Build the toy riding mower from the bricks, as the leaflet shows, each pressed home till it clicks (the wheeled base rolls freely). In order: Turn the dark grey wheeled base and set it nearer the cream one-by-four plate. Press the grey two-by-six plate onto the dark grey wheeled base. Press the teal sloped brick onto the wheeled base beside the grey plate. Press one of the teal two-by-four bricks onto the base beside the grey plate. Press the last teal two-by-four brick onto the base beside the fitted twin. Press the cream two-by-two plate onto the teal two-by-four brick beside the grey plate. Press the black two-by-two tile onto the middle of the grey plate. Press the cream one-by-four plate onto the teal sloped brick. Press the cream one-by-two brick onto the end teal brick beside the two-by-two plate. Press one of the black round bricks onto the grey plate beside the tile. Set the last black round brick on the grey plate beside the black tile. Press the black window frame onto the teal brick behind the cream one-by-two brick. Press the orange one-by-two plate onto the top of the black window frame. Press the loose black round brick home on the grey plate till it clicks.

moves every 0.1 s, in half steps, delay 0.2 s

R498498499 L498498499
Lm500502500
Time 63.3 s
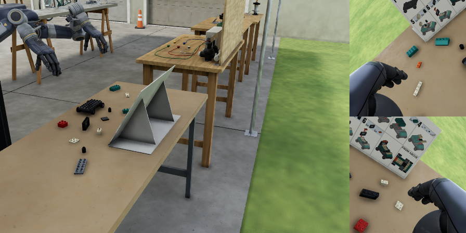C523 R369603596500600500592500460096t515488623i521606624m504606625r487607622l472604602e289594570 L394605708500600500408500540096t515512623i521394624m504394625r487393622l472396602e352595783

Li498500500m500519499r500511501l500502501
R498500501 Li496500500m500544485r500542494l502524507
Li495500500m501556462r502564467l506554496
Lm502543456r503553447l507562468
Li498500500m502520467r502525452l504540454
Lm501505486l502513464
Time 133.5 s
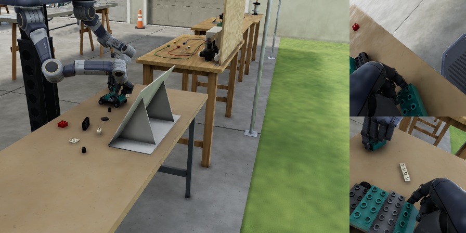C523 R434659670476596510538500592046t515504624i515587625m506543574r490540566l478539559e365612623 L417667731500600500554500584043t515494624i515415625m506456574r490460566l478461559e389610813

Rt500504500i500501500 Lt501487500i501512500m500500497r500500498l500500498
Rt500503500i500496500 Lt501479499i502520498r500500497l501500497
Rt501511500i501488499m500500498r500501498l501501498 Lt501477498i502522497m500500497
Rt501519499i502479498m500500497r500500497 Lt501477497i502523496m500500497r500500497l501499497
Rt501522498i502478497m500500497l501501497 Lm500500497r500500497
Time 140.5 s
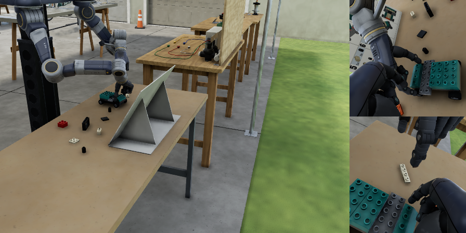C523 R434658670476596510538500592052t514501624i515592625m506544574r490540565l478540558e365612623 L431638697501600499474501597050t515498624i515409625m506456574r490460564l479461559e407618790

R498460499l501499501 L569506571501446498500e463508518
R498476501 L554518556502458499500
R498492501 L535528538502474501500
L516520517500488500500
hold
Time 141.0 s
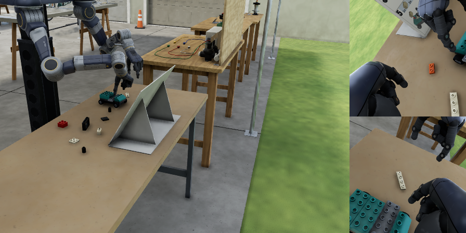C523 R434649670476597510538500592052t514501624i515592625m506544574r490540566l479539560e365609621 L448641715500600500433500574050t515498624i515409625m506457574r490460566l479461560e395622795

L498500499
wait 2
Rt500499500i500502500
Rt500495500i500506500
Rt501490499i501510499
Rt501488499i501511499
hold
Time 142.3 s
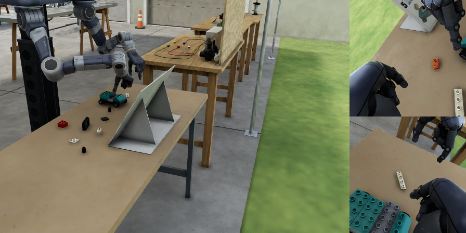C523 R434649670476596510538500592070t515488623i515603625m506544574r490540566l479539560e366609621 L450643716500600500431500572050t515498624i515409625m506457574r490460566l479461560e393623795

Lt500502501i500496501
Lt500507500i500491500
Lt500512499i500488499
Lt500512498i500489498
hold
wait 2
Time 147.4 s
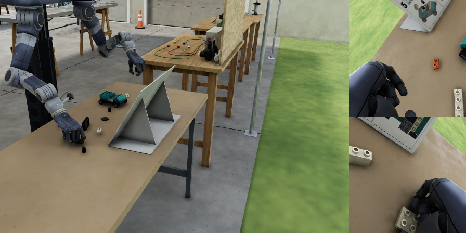C523 R402672560500600499589499454022t517521606i517572607m506544575r490540566l478539559e321623623 L450643716500600500431500572013t517473607i517433608m506457574r490460566l479461559e393623795

Rt500503501i500496501
Rt500503501i500496501
Rt500500501i500500501
Rt500503499i500496499m500500499r500500498
Rt501508497i502492497m500500497r500500497l501501498
Rt501511496i502489495l501501497
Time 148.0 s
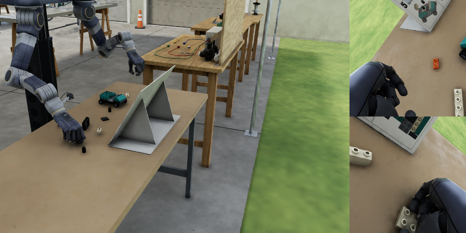C523 R402672560500600499589500453017t517524607i517568607m506544574r490540566l478539559e321623623 L450642716500600500431500572013t517473607i517433608m506457574r490460566l479461559e393623795

Ri502490496m500500497r500500497
Rt501512497i502488496m500500497r500500497l501500498
Rm500500497l501500498
Rt501511496m500500497r500500497l500500498
R497502503
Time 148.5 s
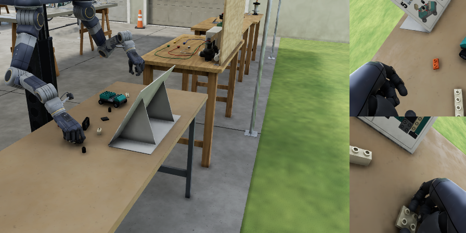C523 R402672560500600499589500453015t517525606i518567607m506544570r490540562l479539556e321623623 L450642716500600500431500572013t517473607i517433608m506457574r490460566l479461559e393623795

R498480506502496501500m500500497r500501497l500500498
R500454513500492500500
R504430537498484499500m500500497r500501497l500501498
R508426569500474500500e485498502
R515440594502466501500m500501497r500501498e485502508
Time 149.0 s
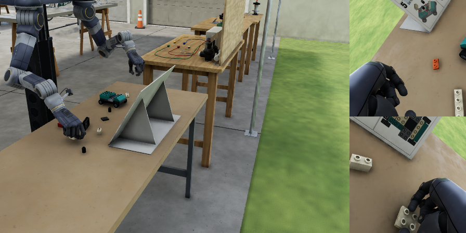C523 R402666562500600499590500457015t517525607i518567608m506544566r490541558l479540553e321622623 L450643716500600500431500572013t517473607i517433608m506457574r490460566l479461559e393623795

R519458610502460501500l500501499e492508514
R521474617502454501500e496512520
R521484619502452501500i501488494r500501499l500501499e501510519
R520490621502448501500e502508515
R519492623502446501500e506506508
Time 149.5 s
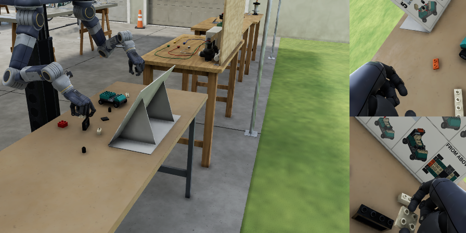C523 R407653589500600500600500492016t517525607i518567608m506545563r490542556l478541551e318624627 L450642716500600500431500572013t517473607i517433608m506457574r490460566l479461559e393623795

R520494621502444501500e510504501
R520494621502444501500e516500494
R520494621500446500500e520496489
R521494619500446500500
R519494618502448501500
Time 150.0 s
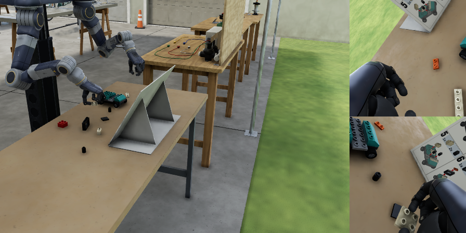C523 R412652622499600500591501542016t518525607i517567608m506545563r490542556l478542551e320626629 L450642716500600500431500572013t517473607i517433608m506457574r490460566l479461559e393623795

R519494618502450501500
R521494619502454499500
R521496619501456498500e558488482
R519500616500462500500e562486487
R516508607500468500500e561490498
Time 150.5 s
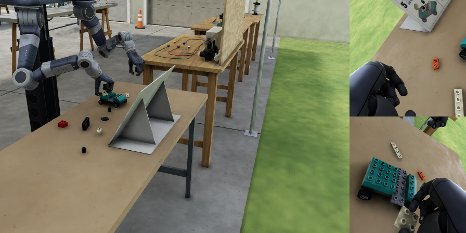C523 R418650655499600500562501578016t518525607i517567608m506545563r490542556l478542551e331624625 L450643716500600500431500572013t517473607i517433608m506457574r490460566l479461559e393623795

R510526576502478499500e539500508
R504538541502488499500
R501526517
R499508504
hold
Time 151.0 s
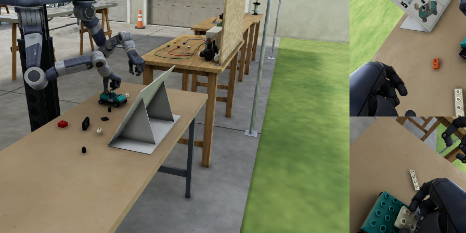C523 R421656675499600499543501590016t518525607i517567608m506545563r490542556l478542551e343622624 L450643716500600500431500572013t517473607i517433608m506457574r490460566l479461559e393623795

hold
R498502499500494500500
R496504499500490500500
R496504499
R498506499
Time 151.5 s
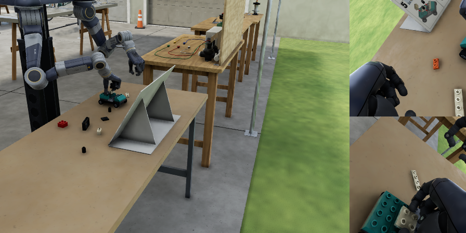C523 R421657676499600500540501591016t518525607i517567608m506545563r490542556l478542551e343622625 L450642716500600500431500572013t517473607i517433608m506457574r490460566l479461559e393623795

R498508501
R498510501
R498510501498498499500
hold
R498508499500500500500
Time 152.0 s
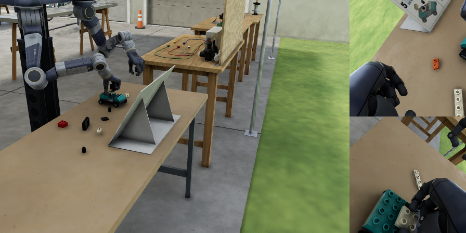C523 R421658676500600500539500592016t518525606i517567607m506545563r490542556l478542551e343622625 L449642716500600500431501572013t517473607i517433608m506457574r490460566l479461559e393623795

hold
hold
hold
hold
Rt499511496r499501500
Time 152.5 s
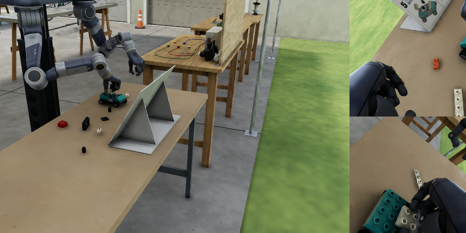C523 R421658675500600499539501592016t518525606i517568607m506545563r490542556l478542551e343623625 L450643716500600500431500572013t517473607i517433608m506457574r490460566l479461559e393623795

R498504499t499506499i501493498
R498500499t501500500i500499500r500499500
R498498499t501498500i500501500r501499500
R498498499t500496500i500503499
R498490499t499496501i499504500
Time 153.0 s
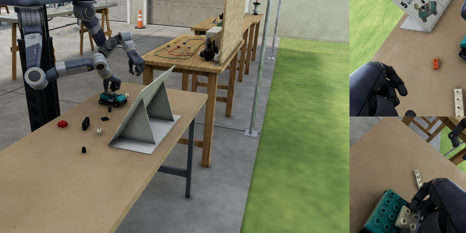C523 R421658675500600499539501592016t518525606i517568608m506545563r490542556l478542551e343622625 L450643716500600500431500572013t517473607i517433608m506457574r490460566l479461559e393623795

R498478499t499498500
R498476501m500499503r500499502l500499502
Ri500501500m500499506r499499503l500499503
Rm500500507r499499507l501498506
Rm500500506l501499504
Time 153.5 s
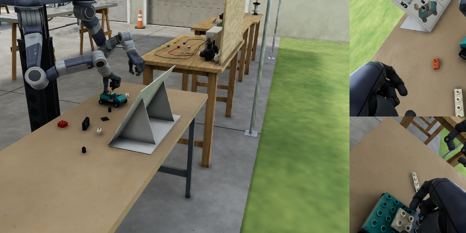C523 R420654675500600499539501592022t517521606i517572608m506544564r491541557l478541552e344622624 L450642716500600500431500572013t517473607i517433608m506457574r490460566l479461559e393623795

R498498499m500500506l500500503
R500498500t501508500i501492500r500500504l501499504
R500498500501504498500t500512500i501488500
R500500500i501488500m500500501
Rt500507500i501495500
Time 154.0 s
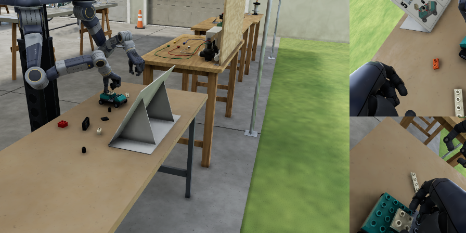C523 R421654675500600499539501592016t517525606i517569608m506544573r490541564l478539558e344622624 L450642716500600500431500572013t517473607i517433608m506457574r490460566l479461559e393623795

Rt500504500i500495500
Rt500503500i500497500
Rt500497498i501493497m500500499r500500499l500501499
Rt500498500i500499500m500500501r500499500l500501500
R498502499t501501498i501496498m500500501
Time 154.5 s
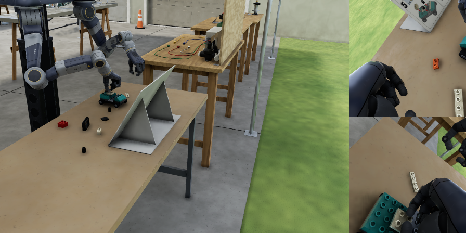C523 R421654675500600500540500591001t517535607i518559608m506544574r490541566l479539560e344622624 L450643716500600500431500572013t517473607i517433608m506457574r490460566l479461559e393623795

R498506499t502511495i502491495m500500498r500500498l500500498
R498510501t500501500i500499500m500501500r500501500l500499500
R498514501t500505498i500496498m500500498r500501499l500500499
R498516499t499497503i498506504m500500502r500500502l500500501
R498518499i499506504
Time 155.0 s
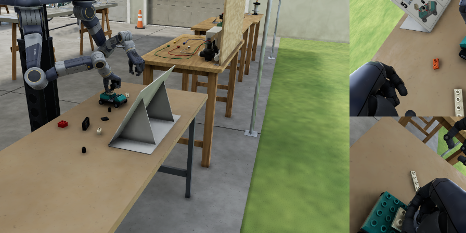C523 R421656675500600500540500591000t518538604i520552605m506544573r490540565l478539559e343622625 L450643716500600500431500572013t517473607i517433608m506457574r490460566l479461559e393623795

R498522499t500496504i499508504
R498526499i498509505
R498528501t500496504i498510506
Rt499495505i497510507
R498516501t499494506i497511508
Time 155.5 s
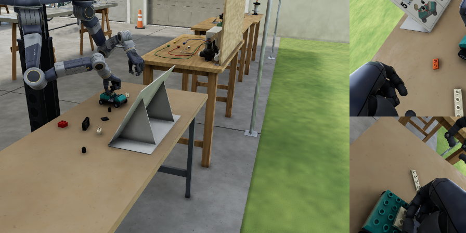C523 R421657675501600500541499591000t518539603i520553603m506544575r490540566l478539559e343623626 L449642716501600500431501572013t517473607i517433608m506457574r490460566l479461559e393623795

R498498501t500493507i497513509
R499490502t500492507i497513509
Ri498510506
R496500501
R496500501t500498501i501495497
